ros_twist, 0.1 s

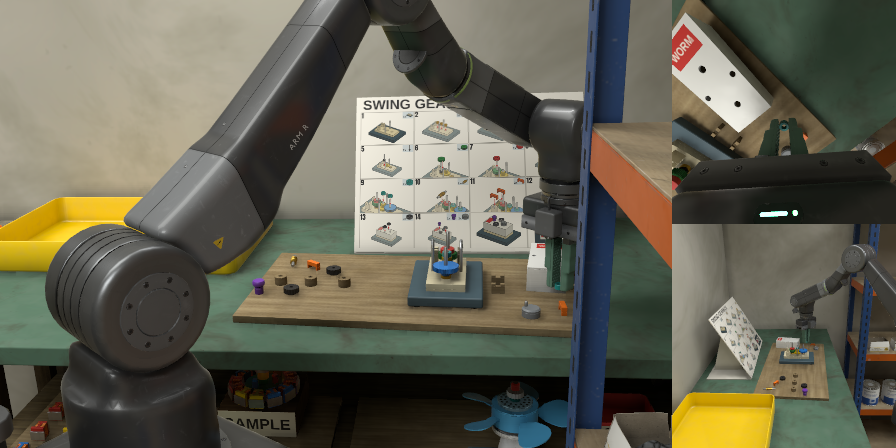R 677 -167 47, 0 0 -100, -21 -98 0, 13. Base. Camera -322 -582 467, 73 61 -30, 63 -77 -4

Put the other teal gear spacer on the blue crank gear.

twist: {linear: {x: -0.070, y: 0.152, z: 0.085}, angular: {x: 0.00, y: 0.00, z: 0.69}}
gripper: {position: 0.000}
cmd_vel: {linear: {x: 0.000, y: 0.000}, angular: {z: 0.00}}
